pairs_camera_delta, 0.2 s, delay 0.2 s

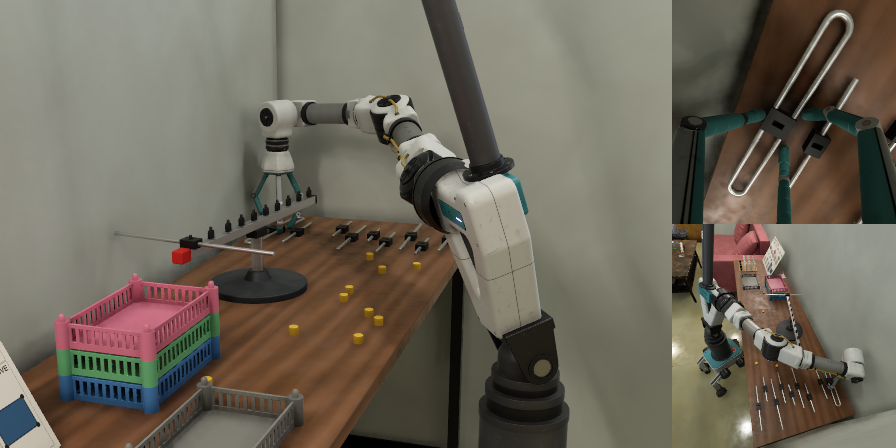R -149 7 2359, 1 97 24, 91 9 -39, 55, tips 0 -34 199, 29 17 199, -29 17 199. Base. Camera 597, 0 -97 -24

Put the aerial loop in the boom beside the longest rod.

position x=+0 y=+3 z=+1 grip=-14 thumb thumb_x=+0 thumb_y=+6 thumb_z=-1 index index_x=-8 index_y=-5 index_z=-1 middle middle_x=+8 middle_y=-5 middle_z=-1
